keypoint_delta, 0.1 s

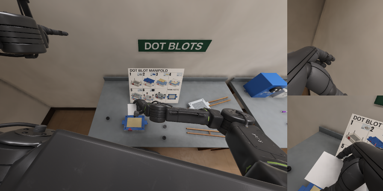R -53 515 243, -51 86 -7, -13 0 99, 46, tips 13 1 105, 13 82 105, 5 36 59, -8 35 52, -18 34 46. L -338 169 387, 11 45 89, 99 -4 -10, 81, tips 13 10 103, 18 -89 104, 3 -90 105, -11 -90 102, -24 -88 86. Base. Camera 748, 0 83 55, 100 0 0

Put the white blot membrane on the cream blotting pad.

R476554481487497529504497499t500504500i500497501m500500500r500500500l500500500 L500500499500499501501499501
